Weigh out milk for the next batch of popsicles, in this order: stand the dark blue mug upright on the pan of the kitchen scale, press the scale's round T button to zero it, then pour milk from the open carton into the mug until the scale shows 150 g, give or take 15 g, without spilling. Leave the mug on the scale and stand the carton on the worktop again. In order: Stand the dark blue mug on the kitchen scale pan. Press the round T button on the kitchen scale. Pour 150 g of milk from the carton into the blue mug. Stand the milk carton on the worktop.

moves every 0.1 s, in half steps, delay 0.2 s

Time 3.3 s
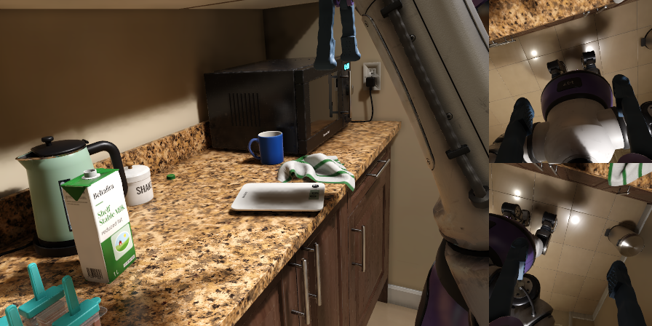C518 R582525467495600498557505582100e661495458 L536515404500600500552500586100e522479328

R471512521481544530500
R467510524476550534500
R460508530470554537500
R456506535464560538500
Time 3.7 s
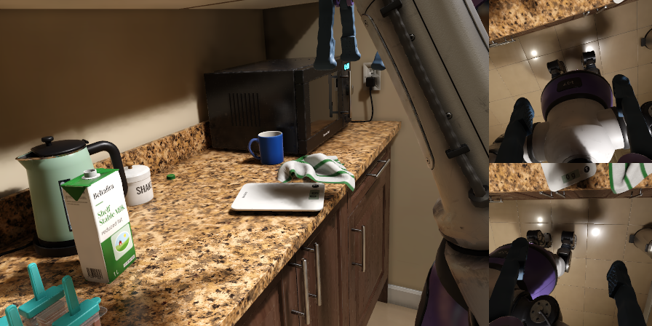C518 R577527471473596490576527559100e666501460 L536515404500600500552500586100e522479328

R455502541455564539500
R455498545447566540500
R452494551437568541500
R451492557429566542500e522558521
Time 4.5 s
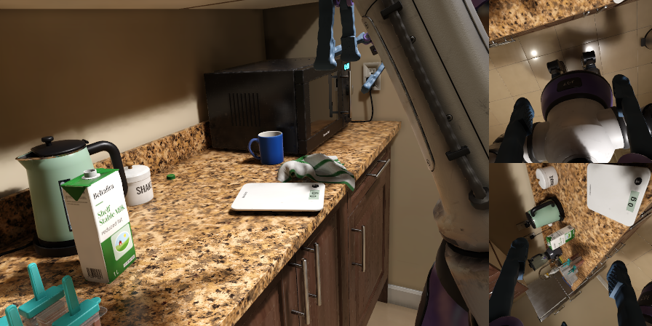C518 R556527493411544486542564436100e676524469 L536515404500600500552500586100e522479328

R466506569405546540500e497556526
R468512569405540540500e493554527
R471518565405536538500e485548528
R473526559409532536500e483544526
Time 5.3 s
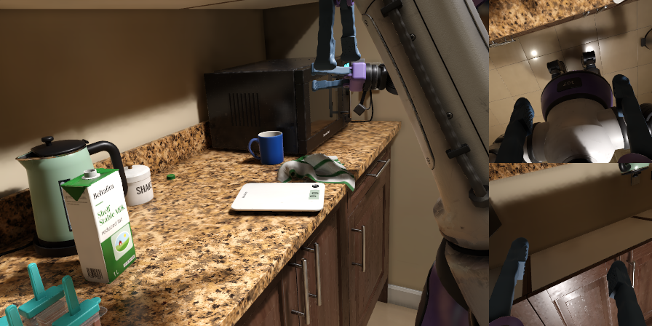C518 R542533520404491526485438423100e670547482 L536515404500600500552500586100e522479328

R483540526439518527500e476514519
R486538521447516524500e476514519
R488534515455514521500e480512516
R493528511464512518500e480510514
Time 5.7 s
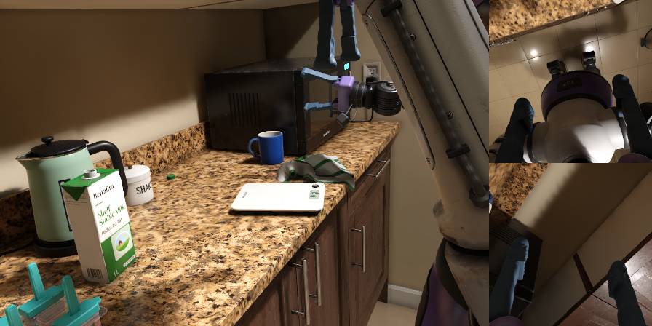C518 R538542527412488545494407465100e664551486 L536515404500600500552500586100e522479328

R493524509472510515500
R495520508479508512500
R498514504485506506500
R500506500
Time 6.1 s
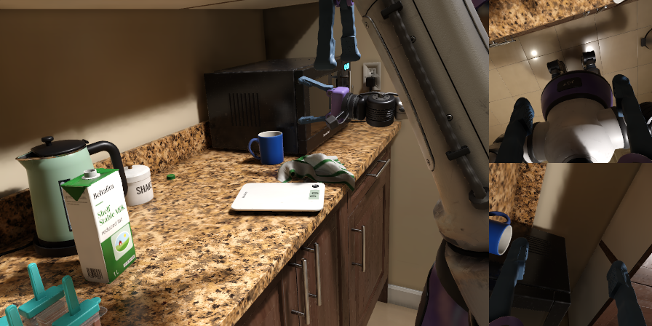C518 R536548530417490555505401490100e661553488 L536515404500600500552500586100e522479328

hold
R500500500500500500500
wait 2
R495506508492502501496
R490512515480506502500
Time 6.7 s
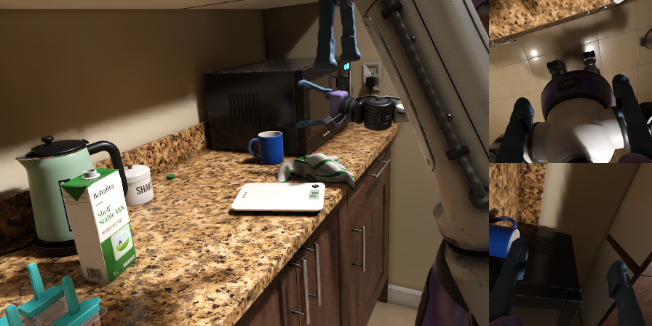C518 R536550530419491558507400495100e660553489 L536515404500600500552500586100e522479328

R483520528463512504500
R478528538449518504500
R475532540441520505500e451504525
R476534538439520505500e447498522 Le498496500
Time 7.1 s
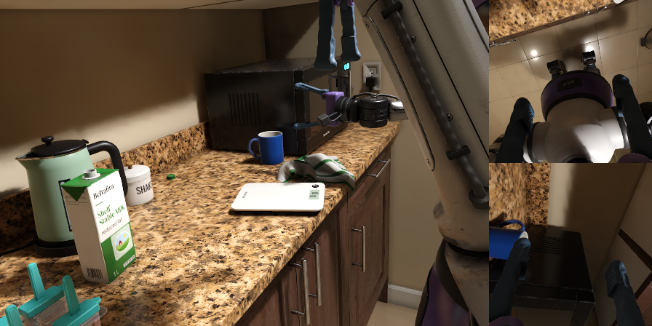C518 R533553535423502564510402515096e654554492 L536515404500600500552500586100e522479328

R476530538437520505500e445498522
R476530536437520505500e443498522
R476528532437522505500e444496518
R477526530437522507500e442494516
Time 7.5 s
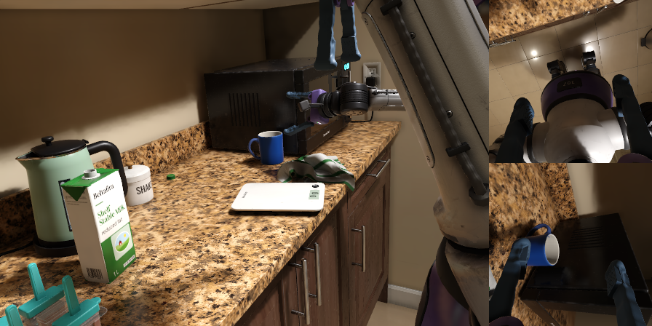C518 R528560544432531567520420556096e642554497 L536515404500600500552500586100e522479328

R477524528439520507500e442492512 Le500500500
R479522528439520505500
R479518524441520505500
R478516520445518506500
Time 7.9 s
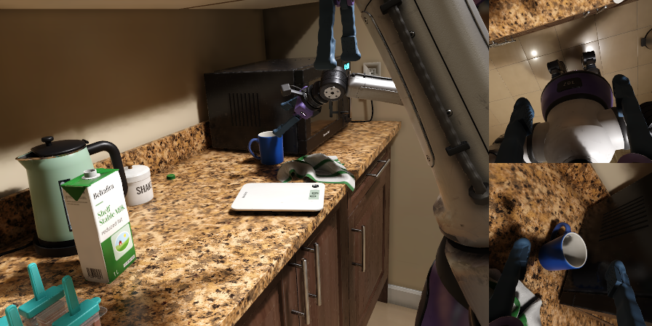C518 R522566550440558556534456583096e628553499 L536515404500600500552500586100e522479328

R484514516457514503500
R491508511473508503500
R497504506488504501500
hold
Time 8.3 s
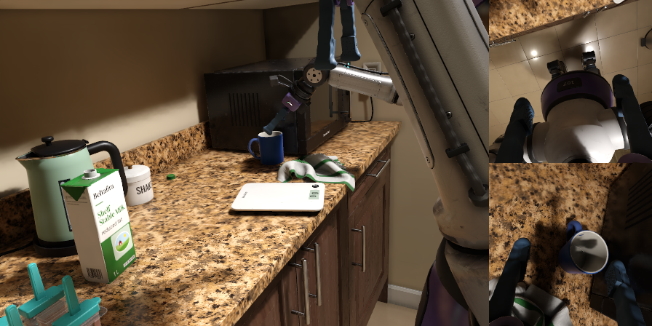C518 R518569555444574538546490588096e617552500 L536515404500600500552500586100e522479328

hold
R500500500
R500502502500502500500
R501508508496510498500
R502518514491520495500
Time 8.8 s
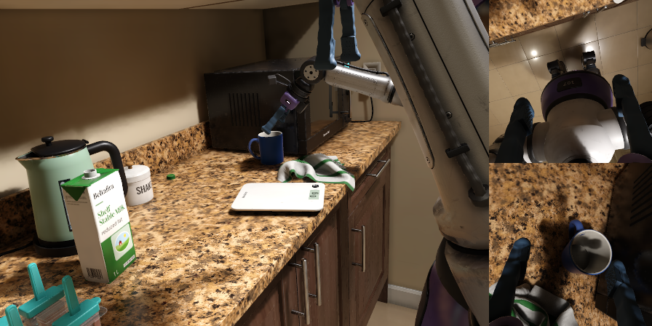C518 R518569555444575536547493588096e617552500 L536515404500600500552500586100e522479328

R503528525483532490500
R504538533479542486500
R502546534481538488500
R496548532485530490500
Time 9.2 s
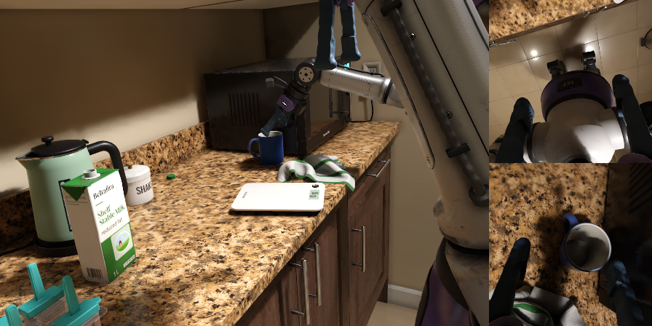C518 R519574560456581538562498578096e608551499 L536515404500600500552500586100e522479328

R491550527493518493500
R485548523498506498500
R486540519500502500500
R489530513502500500470
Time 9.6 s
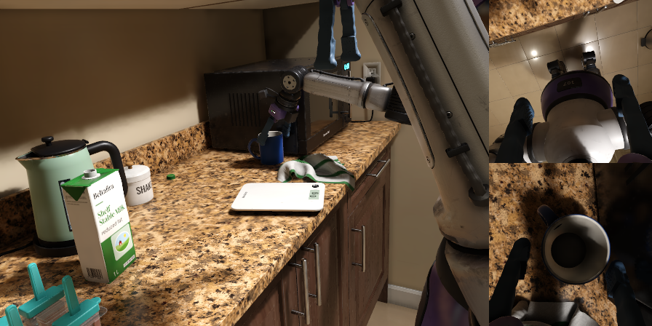C518 R517585566468587537576500565096e596552497 L536515404500600500552500586100e522479328

R493516507502500500500
hold
hold
hold
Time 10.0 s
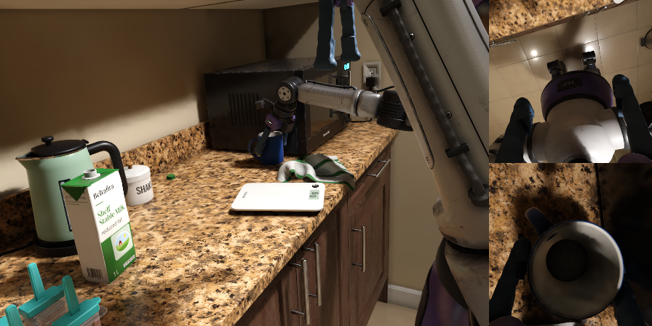C518 R515590569468587538576500565089e593554496 L536515404500600500552500586100e522479328

hold
R498484498
R495466491
R487442472500494500500e504470500
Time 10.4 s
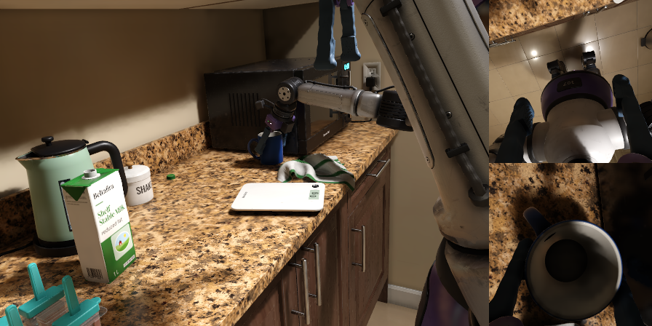C518 R515589569468587538576500565088e593553496 L536515404500600500552500586100e522479328

R478428449500488500500
R468444424500478500500
R459470401500470502500
R458484389500466502500
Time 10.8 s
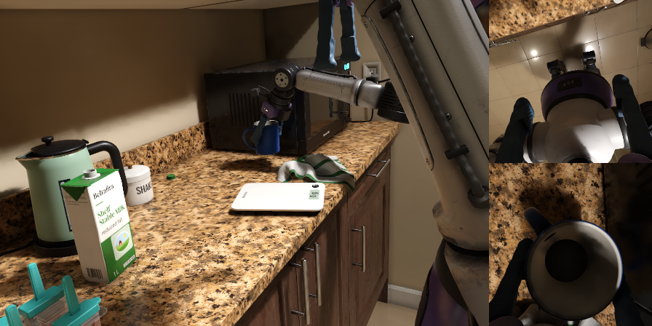C518 R510577558465587535570499572088e595548496 L536515404500600500552500586100e522479328

R463486385498466500500e516500504
R473488382498464500500e520500504
R485490380500464500500e526506505
R501492379498464500500e529506507 Le500500500
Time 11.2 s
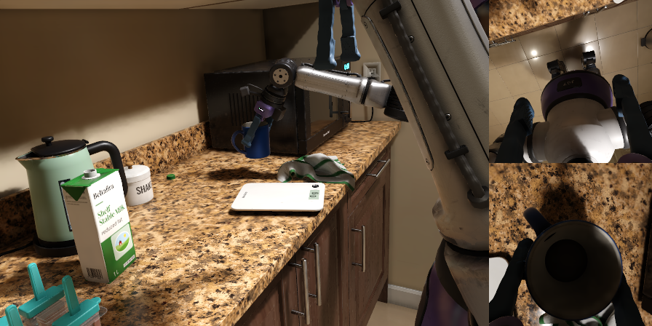C518 R502574532457587524549500587088e600549498 L536515404500600500552500586100e522479328

R515494381498464500500e538504506
R527494382498464500500 Le500496498
R535500385498464500500
R535508399498468500500
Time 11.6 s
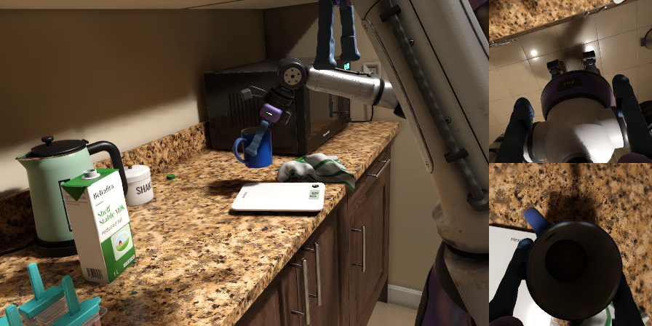C518 R505574506452587512524499597088e608550499 L536515404500600500552500586100e522480328

R529522419498476500500
R516530451498486500500
R506530481500494500500
R502518496
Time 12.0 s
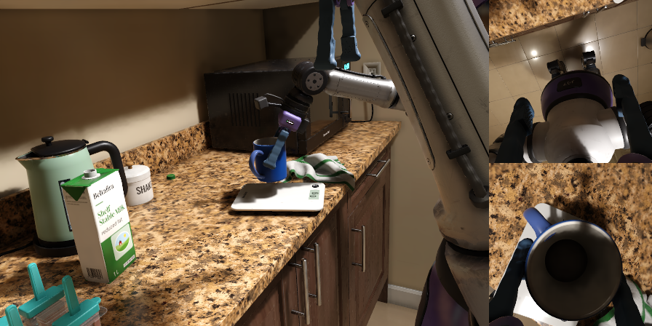C518 R511578488451587503506500600088e614552500 L536515404500600500552500586100e522479328

R500504500
hold
hold
R500512500
R500524500
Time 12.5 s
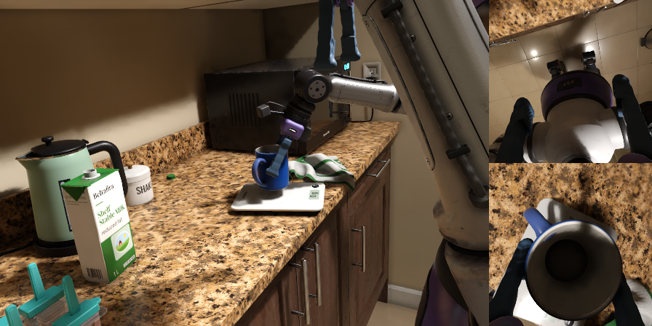C518 R511580488451587503505500600088e614553500 L536515404500600500552500586100e522479328

R500524500
R502518500
R502510500
hold
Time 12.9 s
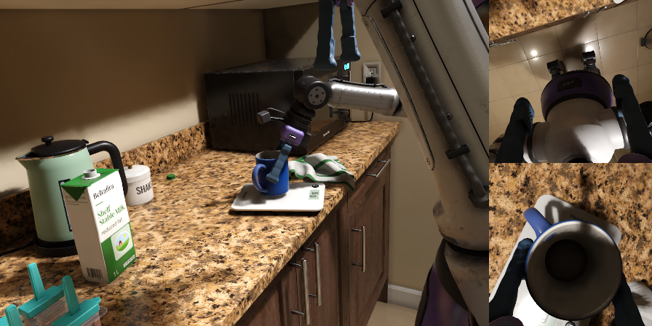C518 R511586488451587503505500600088e615555500 L536515404500600500552500586100e522479328

hold
hold
R500500500500500500512
hold
hold
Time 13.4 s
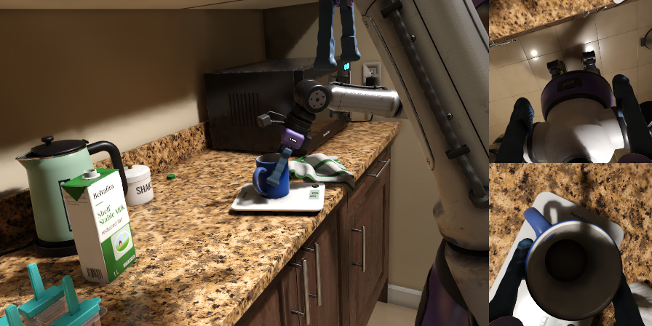C518 R511586488451587503505500600088e615555500 L536515404500600500552500586100e522479328

R500498498
hold
hold
hold
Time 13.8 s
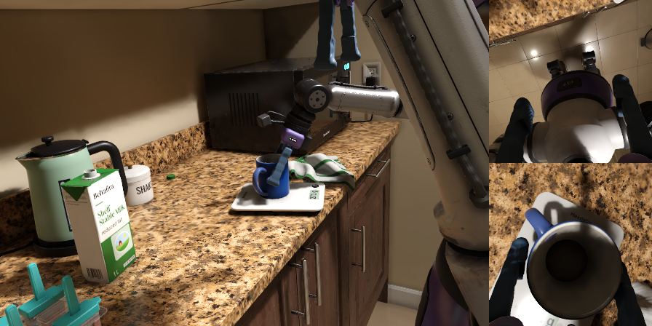C518 R511586488451587503505500600100e615555500 L536515404500600500552500586100e522479328

hold
R506486501
R514468500
R530442499
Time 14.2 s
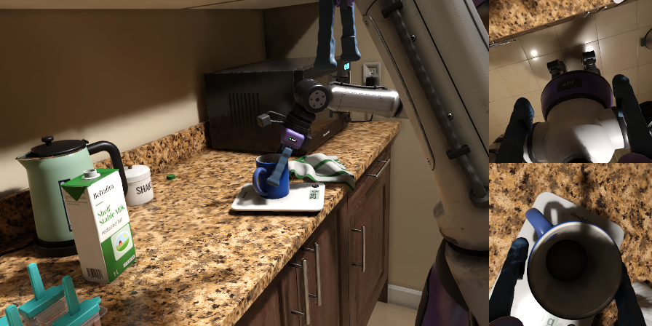C518 R512585488451587503505500600100e615555500 L536515404500600500552500586100e522479328

R546428503500504500460
R573462512498516498460
R592512522498526498460
R588550526500528498500
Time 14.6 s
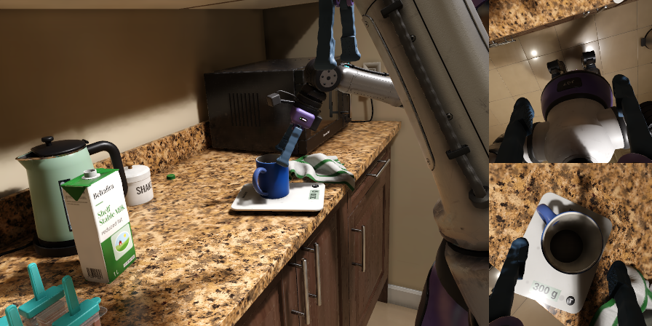C518 R523573489451587505510500599100e624552500 L536515404500600500552500586100e522479328

R570564526500524496460
R542556519498514496460
R517540512498506498460
R506520505500502498461
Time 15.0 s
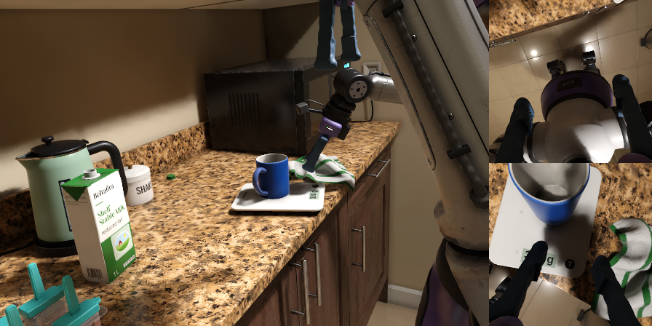C518 R538585494454588513527500596038e640554497 L536515404500600500552500586100e522479328

hold
R500500500500500500500
hold
hold
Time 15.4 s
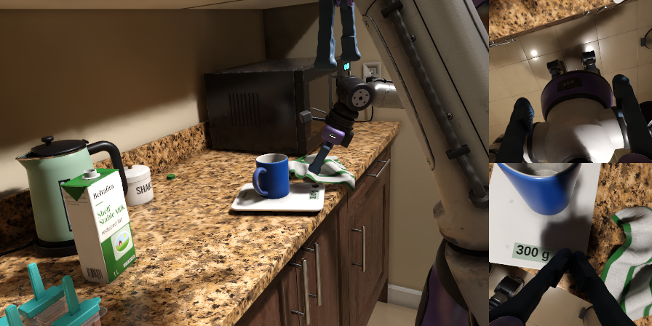C518 R539588494455588513528500596000e641554497 L536515404500600500552500586100e522479328

hold
R500514500
R500530500
R502538500
R502536500
